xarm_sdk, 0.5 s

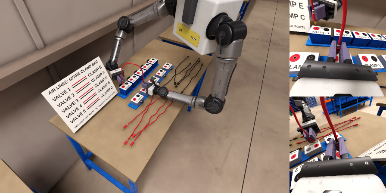R 462 -170 126, -10 99 -10, 99 10 0, 12. L 320 -88 97, 43 -90 -10, -90 -43 0, 12. Base. Camera 716 713 885, -31 -63 -71, -90 44 1
right.set_servo_cartesian([461.7, -170.4, 125.6, 178.3, -84.1, 97.5])
right.set_gripper_position(112)
left.set_servo_cartesian([319.8, -88.0, 97.0, -179.6, -84.1, -64.9])
left.set_gripper_position(111)
base.move(0.0, 0.0, 0.0)

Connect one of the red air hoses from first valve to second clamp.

right.set_servo_cartesian([461.6, -169.6, 122.6, 178.4, -84.0, 97.4])
right.set_gripper_position(0)
left.set_servo_cartesian([320.5, -87.7, 94.2, -178.9, -84.0, -65.6])
left.set_gripper_position(0)
base.move(-0.2, -0.1, 0.0)
